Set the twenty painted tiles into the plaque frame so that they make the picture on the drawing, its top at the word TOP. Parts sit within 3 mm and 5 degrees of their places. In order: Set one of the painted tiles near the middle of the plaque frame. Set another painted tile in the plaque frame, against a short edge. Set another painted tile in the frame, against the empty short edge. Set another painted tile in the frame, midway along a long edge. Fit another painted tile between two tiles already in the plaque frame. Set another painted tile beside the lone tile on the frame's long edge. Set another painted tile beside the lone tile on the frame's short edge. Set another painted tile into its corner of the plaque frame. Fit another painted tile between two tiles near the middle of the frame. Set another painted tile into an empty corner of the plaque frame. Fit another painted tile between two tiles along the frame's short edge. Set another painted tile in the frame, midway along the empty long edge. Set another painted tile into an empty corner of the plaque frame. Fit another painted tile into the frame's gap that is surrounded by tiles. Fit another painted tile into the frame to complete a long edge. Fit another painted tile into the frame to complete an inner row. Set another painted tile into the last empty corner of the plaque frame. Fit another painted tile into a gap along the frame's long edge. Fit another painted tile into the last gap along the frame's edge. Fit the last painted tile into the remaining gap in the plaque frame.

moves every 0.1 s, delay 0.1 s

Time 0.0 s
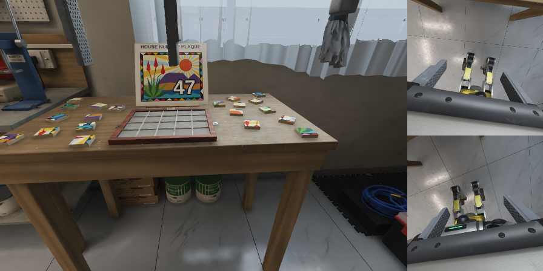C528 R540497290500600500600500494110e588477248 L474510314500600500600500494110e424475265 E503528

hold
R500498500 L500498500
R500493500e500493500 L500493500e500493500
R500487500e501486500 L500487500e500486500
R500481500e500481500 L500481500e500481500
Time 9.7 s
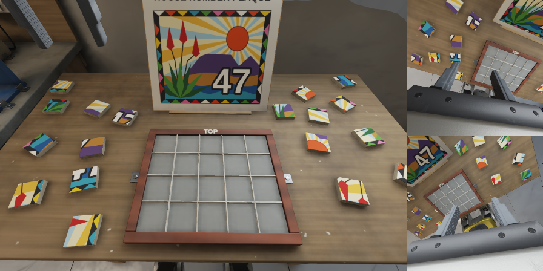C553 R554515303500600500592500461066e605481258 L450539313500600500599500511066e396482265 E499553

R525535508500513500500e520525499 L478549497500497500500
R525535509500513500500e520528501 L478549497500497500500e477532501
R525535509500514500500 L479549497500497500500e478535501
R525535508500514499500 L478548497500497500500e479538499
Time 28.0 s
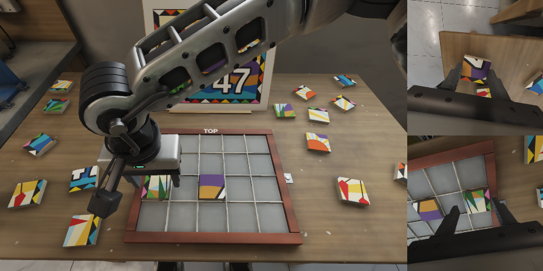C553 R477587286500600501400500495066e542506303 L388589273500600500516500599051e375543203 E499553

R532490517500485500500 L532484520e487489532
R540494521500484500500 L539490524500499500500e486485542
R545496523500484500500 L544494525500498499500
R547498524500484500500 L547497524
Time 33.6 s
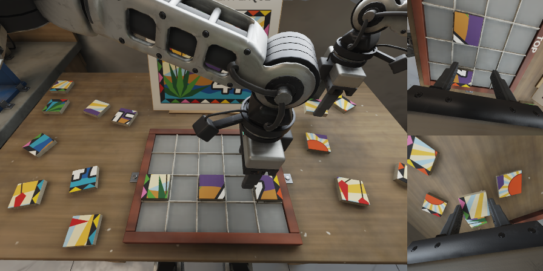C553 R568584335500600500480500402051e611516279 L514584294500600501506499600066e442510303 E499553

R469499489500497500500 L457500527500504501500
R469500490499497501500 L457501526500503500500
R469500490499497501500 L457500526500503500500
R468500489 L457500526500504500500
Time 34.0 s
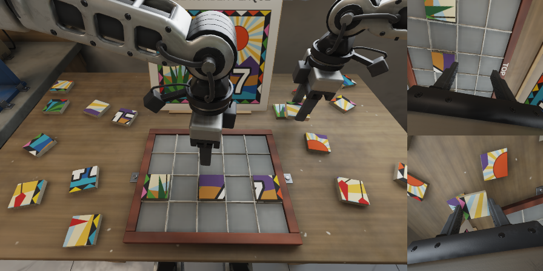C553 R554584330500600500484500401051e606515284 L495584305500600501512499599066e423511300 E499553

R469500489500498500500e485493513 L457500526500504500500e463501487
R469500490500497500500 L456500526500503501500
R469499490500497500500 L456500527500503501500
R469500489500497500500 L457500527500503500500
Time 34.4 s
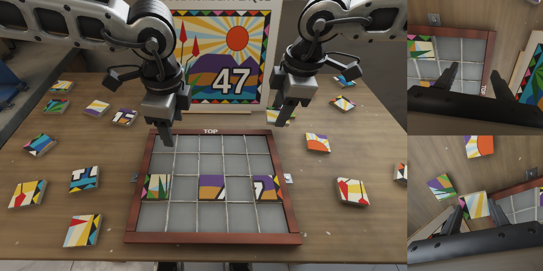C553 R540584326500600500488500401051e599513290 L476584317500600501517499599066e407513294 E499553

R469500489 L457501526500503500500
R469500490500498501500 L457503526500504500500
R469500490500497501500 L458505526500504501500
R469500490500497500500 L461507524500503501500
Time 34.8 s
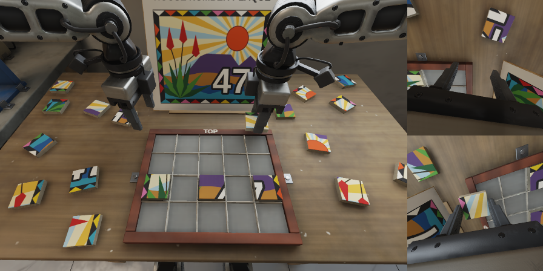C553 R527584321500600500491500400051e591513296 L457585329501600500523500597066e397516288 E499553

R469500489500497500500e475495512 L467508520500503500500
R469502489 L475507515501503500500
R470504490500498500500 L483505511501502500500
R472506491500497500500 L491503506
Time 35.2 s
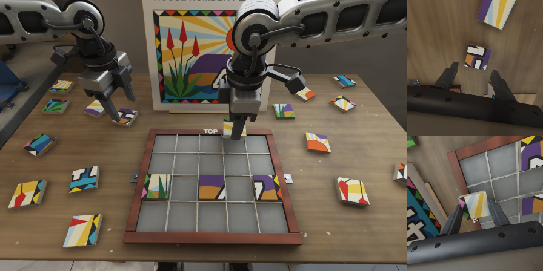C553 R513584316500600500495500400051e579512301 L444588336500600500527499596066e393519286 E499553

R476508492500497501500
R482507494500498501500
R488505496
R494502498500499500500
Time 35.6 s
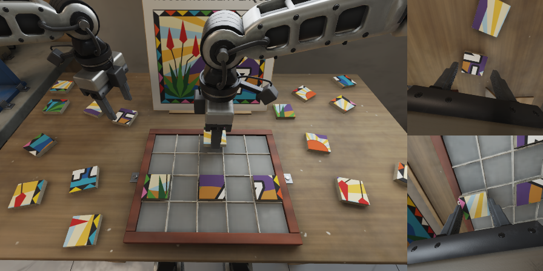C553 R503587313500600500498500400051e572513304 L442588337500600501527499596066e393519286 E499553

hold
R500500500
hold
L500501500
R501504500 L500508499e502500502
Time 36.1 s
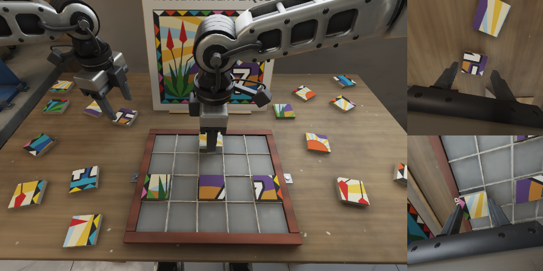C553 R502588313500600500499500400051e571513304 L442588337500600501527499596066e393519286 E499553

R501508500500500499500 L500515499499500500500
R501509500 L500516499
R500509501 L500514499
R500507501 L500509499
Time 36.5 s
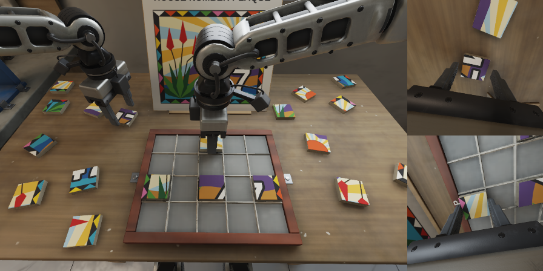C553 R503592313501600500499500400051e571515305 L442595337500600500527500596066e394521287 E499553

R500504501500500500515 L499504500500500501480
R500502500 L500502500
hold
hold
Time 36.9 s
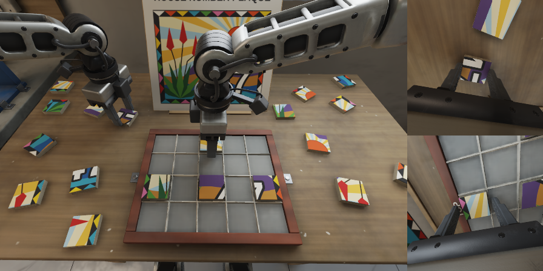C553 R503593313501600500499500400066e570516305 L442596337500600500527501596051e394521287 E499553

hold
L500500500500500500495
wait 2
R500494500 L500495500
R501489501 L501490499500499499500
R506485504501498500500 L505482497
R513484508501495500500 L509478494500499500500
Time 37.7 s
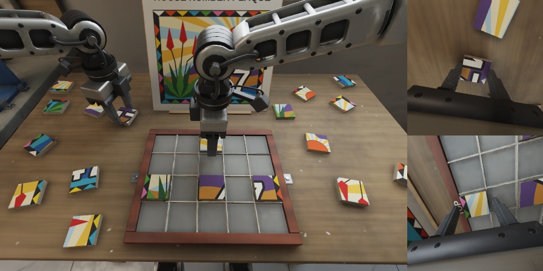C553 R503590313501600500499500400066e572514304 L443593336500600500526500596051e394520286 E499553

R524487513500493500500 L514479490500498500500
R533490516499492500500 L519485486500497500500
R541494517500492500500e533498486 L524490483500497500500
R546496517500491500500e535499483 L527494482500498500500
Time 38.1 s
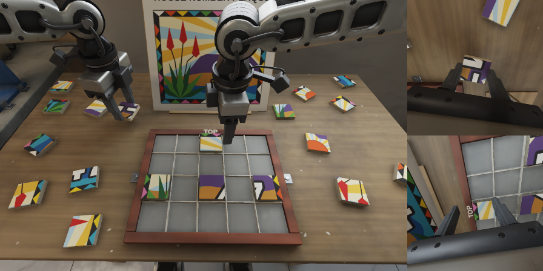C553 R515584319500600500510500401066e584513299 L449585331500600500523500597051e395516287 E499553

R548498517500491500500e536503481 L528497481500498500500
R549500516500491500500e533505480 L528499480500497500500
R549501516500491500500e530505480 L527500480500497500500e514493508
R548500518500491500500 L527500481500498500500
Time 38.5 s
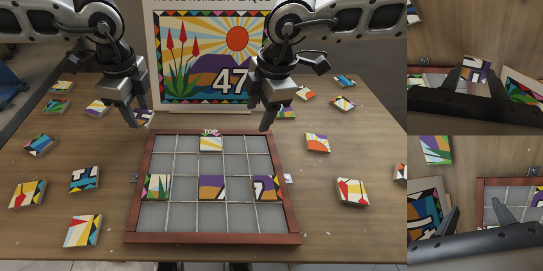C553 R536584326500600500524500403066e599514291 L462584323500600500519500598051e400514290 E499553

R547500520500492500500 L528500481500498500500
R546500523500492499500 L528500480499497499500
R544500527500491499500 L527500480499497499500
R541500531500491500500 L527500480500497500500
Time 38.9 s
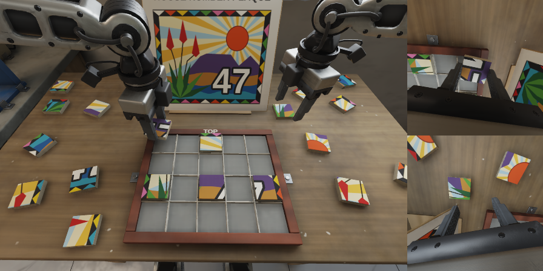C553 R557584336500600500536500407066e606517285 L474584314500600500515500599051e407512294 E499553

R536502536500491500500 L528500481500498500500
R532505538501491500500 L528499481500498500500
R525508538501491499500 L527500481500497500500
R519509535501491499500e480505519 L527500480500497500500
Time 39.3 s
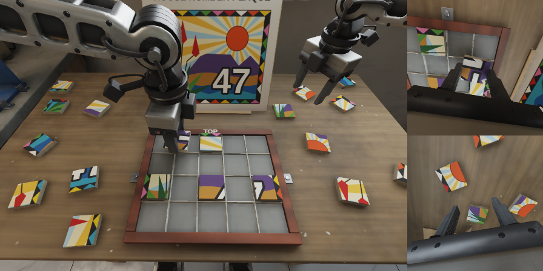C553 R572585352499600500548500412066e603520289 L486584306500600500511500599051e418511299 E499553

R512507528501492500500 L527500480500498499500e527496507
R507505520501494500500 L528499481500498499500e528495506
R502503510 L528499481500497500500e529496505
R500501503 L527500480500497500500e530498504
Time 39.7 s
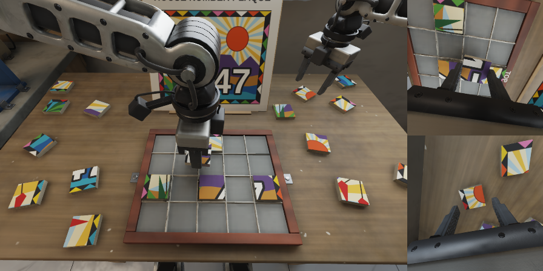C553 R577588362500600500557500418066e597522294 L498584297500600500507500600051e431509302 E499553

L527502480500498500500e531499503
L527504481500497500500
L525507483499497499500
L521508485499498499500
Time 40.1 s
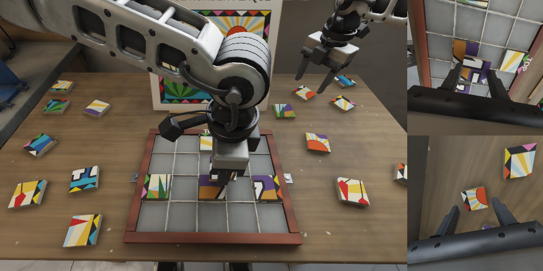C553 R577588362500600500557501418066e597522294 L510585289500600500503500600051e444510303 E499553

L516507489500498500500
L511505492
L506502496
hold
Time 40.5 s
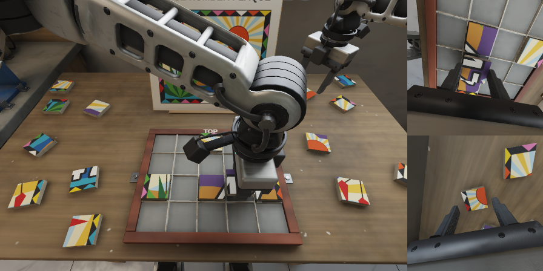C553 R577588362500600501557501418066e597522294 L516588284500600500501500600051e450511303 E499553

hold
hold
R500508501 L499504499
R500516501499500500500 L498508499
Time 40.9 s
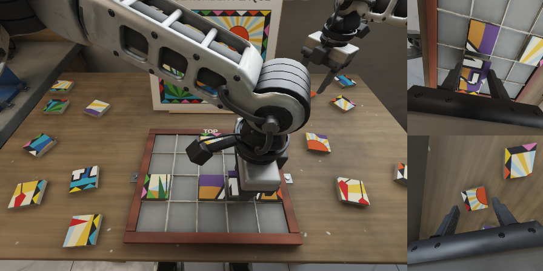C553 R577589363500600501557501418066e597523294 L517588284500600500501500600051e450511303 E499553

R500517500 L499510500
R500513500 L500509500
R501509500 L500506500
R501505500500500500480 L500504500501500500515
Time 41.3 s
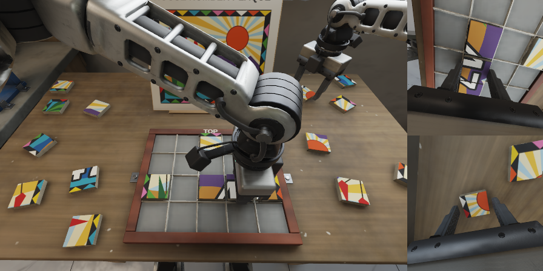C553 R577595363500600500557500418066e596526295 L516592284500600500501500600051e451513303 E499553

hold
R499500500 L499501500500500500500
R499500500
L500500500
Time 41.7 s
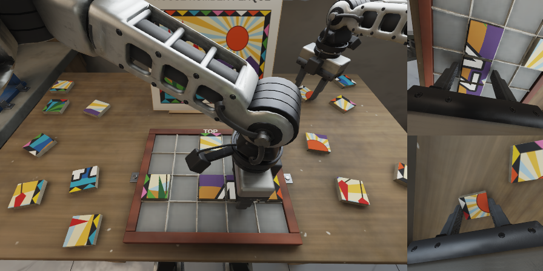C553 R577596363500600500557500418051e596526295 L516593284500600500501500600066e451513303 E499553

R500500500500500500495
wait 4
R500495499 L500495500
R500489498501501500500 L499489501
R496481494501503500500 L493485503500504500500
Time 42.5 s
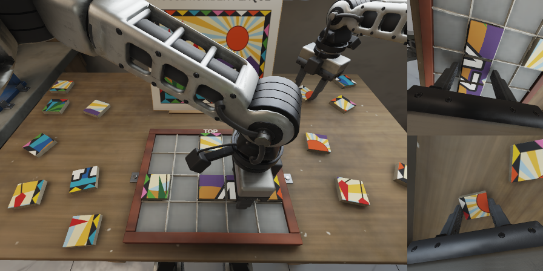C553 R577594362500600500557500418051e596525294 L516591284500600500501500600066e450512303 E499553

R491478487500505500500 L485485506500508500500
R485480479500507500500 L475487509500512500500
R479485472500508500500 L467490512499514500500
R473491466499509500500 L459494513499516501500
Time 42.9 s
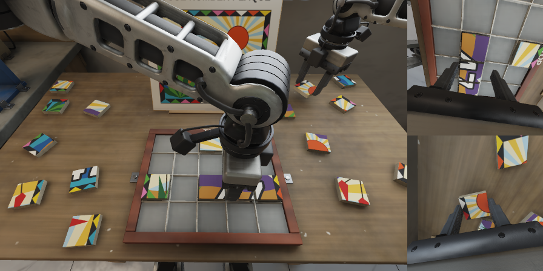C553 R572586355500600501550501413051e602519289 L508585287500600500515500599066e438510303 E499553

R469495463499510500500 L453497514500516501500
R466498463499510500500e506490492 L451498513500516500500
R464499464499510500500e501492497 L451499510500516500500e448501484
R462500465499510500500e498495501 L450500508500516500500e451501479
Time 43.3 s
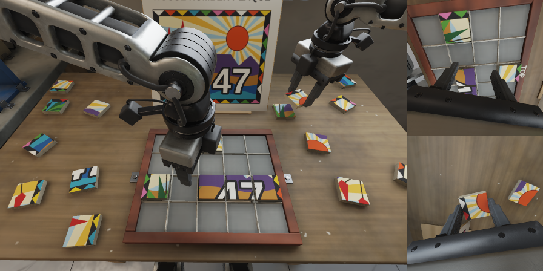C553 R558584340500600501536500407051e605516286 L488584293500600500538500592066e415510297 E499553

R462500467500510500500e494495505 L450501506500516501500e449501474
R460500469500510500500e490495508 L450501504500516501500
R458501471499510501500e485495512 L450500502500516500500
R457503473499510501500e479495516 L449500500500516500500
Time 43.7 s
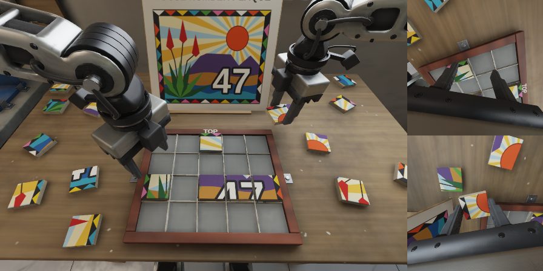C553 R541584325501600501522500402051e600514290 L466584295500600500559500581066e393512284 E499553

R457504475500510500500 L449500497500516501500
R460506479500510500500 L450500495500516501500
R466508483500509500500 L450500492500516501500
R474507488500508500500 L450500490500516501500
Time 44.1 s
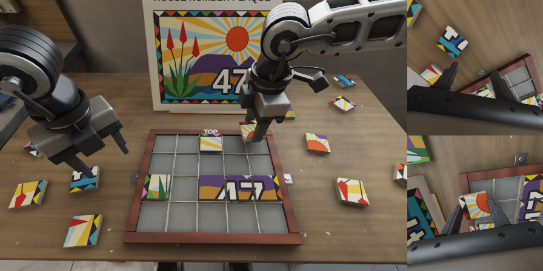C553 R523587315501600500507500400051e589513297 L443584293500600500577500564066e376518262 E499553

R482505492500506501500 L451500488500517501500
R491503496500503501500 L451502486500517500500
R497501499 L452505485500516500500
L457508485500516501500
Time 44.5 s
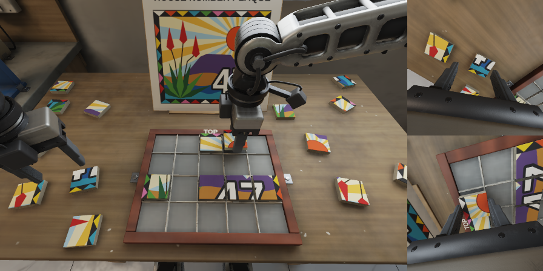C553 R517589312500600500500500400051e585514299 L422585288501600500590499543066e368529235 E499553

L464509486500516501500
L473507489500513501500e503515468
L480505492500509501500e504512480
L490503496500505501500
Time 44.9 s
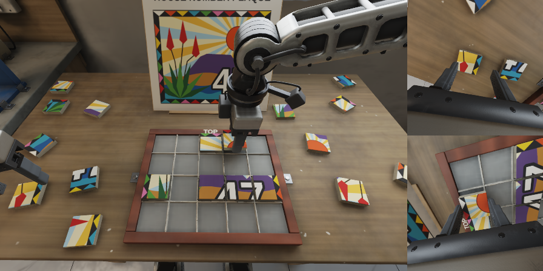C553 R517588312500600500500500400051e585514299 L408588282501600500597499523066e369535220 E499553

hold
L500500500
hold
L500501500
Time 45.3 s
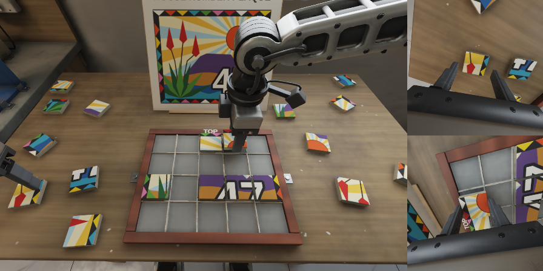C553 R517588312500600500500500400051e585514299 L406588281500600500598500520066e369535219 E499553

R501503500500501500500 L500507500
R502507500499501500500 L501514501
R502509501 L501515501500501500500
R501509502 L500513500
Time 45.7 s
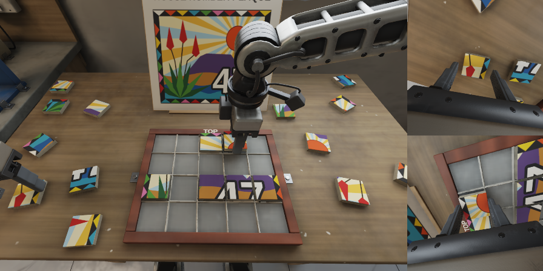C553 R517591312500600499499499400051e585515300 L406593281500600500598500519066e369535220 E499553

R500506501 L499509500
R499504500500500500515 L500504501500500500480
R500503500 L500501501
L500501500
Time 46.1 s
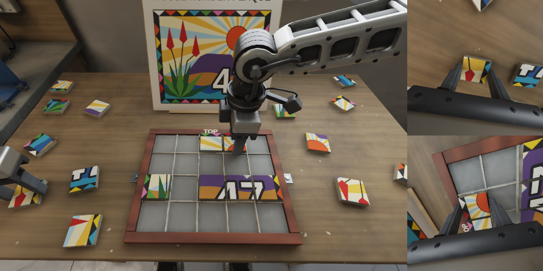C553 R517593313500600499499499400066e584516300 L406596282500600500598500519051e369534220 E499553

hold
L500501499500500500494
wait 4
R500495501501500500500e500494499 L500496499
R501489501e503490497 L500490499499498500500
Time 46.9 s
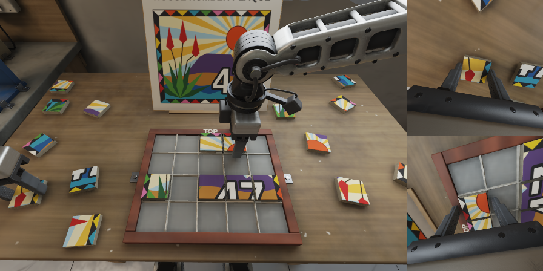C553 R517592313500600500499500400066e584515300 L406595281500600500598500519051e369535220 E499553

R507485503500498500500 L502483500500495500500
R515485506500496500500 L506478501500491500500
R524487511500494500500 L509480502500487500500
R533490514500493500500 L511485503500484500500
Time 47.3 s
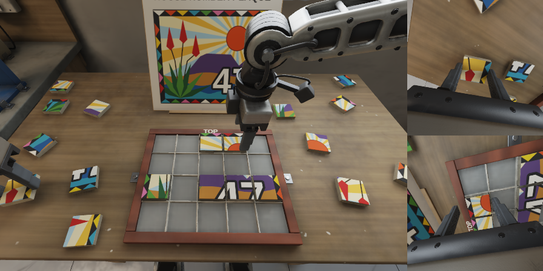C553 R523586316500600500505500400066e590513296 L408587282500600500595500532051e369534221 E499553

R540493518500493500500 L513490504500482500500
R545497519500492500500 L515494504500482500500
R547499520500492500500 L515498504500482500500
R548500520500493500500e522502480 L515499504500482500500
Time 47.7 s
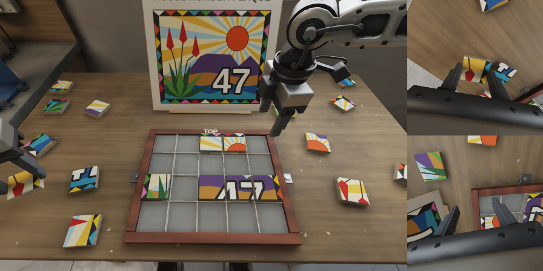C553 R542584324500600500516501401066e603515287 L414584283500600500583500556051e368531228 E499553

R548500520500492500500e519502481 L515500504500482500500
R547500521500492500500 L515500504500482500500
R547500520500492499500 L516500504500482499500
R547500520500492499500 L516500504500482499500
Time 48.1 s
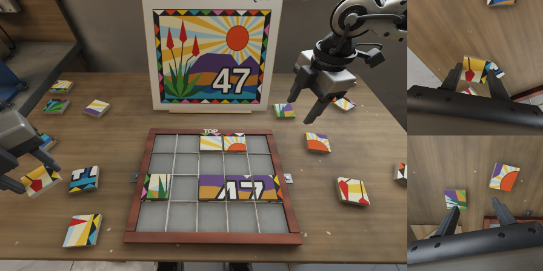C553 R563584333499600500528500404066e611517280 L421584285500600500564500577051e368528236 E499553

R547500520500493500500 L515500503500482500500
R547501521501493500500 L515500504500481500500e504489519
R548503521501492499500 L515500504500481500500
R547505520500492499500 L515499504500482500500
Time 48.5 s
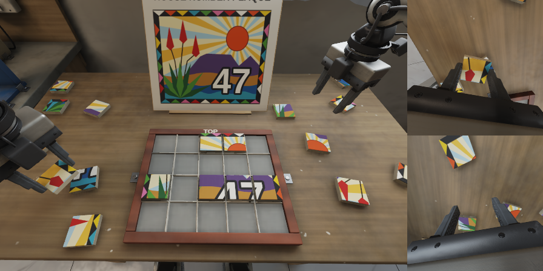C553 R584585342500600500538501408066e614519277 L428584287500600500540500592051e370524245 E499553

R542507518500492500500 L515500504500482500500
R536508515501492500500 L515500504500482500500
R527507512501494499500 L516500504500482500500
R518505509500496499500 L516500504500482500500
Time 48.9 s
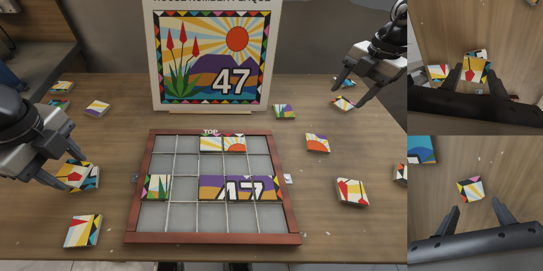C553 R600588349499600500548501412066e613522278 L435584289500600499514501599051e372521254 E499553

R509503505500497500500 L515500504500482500500
L515500504500482499500
L515500503500482500500e508491517
L515500504500482500500
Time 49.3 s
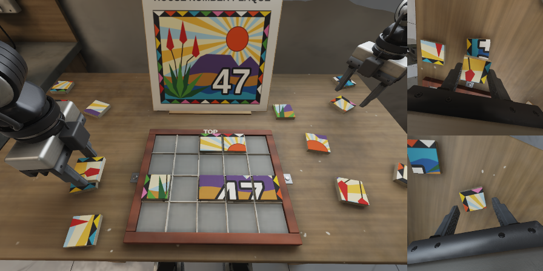C553 R603588350499600500550501414066e612523279 L441584290500600499486501599051e376518262 E499553

L515499505501482500500
L515499504500481500500
L515500503500481500500
L516500504500482500500
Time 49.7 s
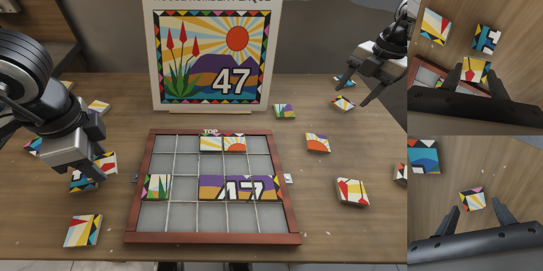C553 R603588350499600500550501414066e612523279 L448584292500600499459501591051e381516270 E499553

L515500504500482500500
L515500504500482500500
L515500504501482500500e512493514
L515500504501482500500e514492514
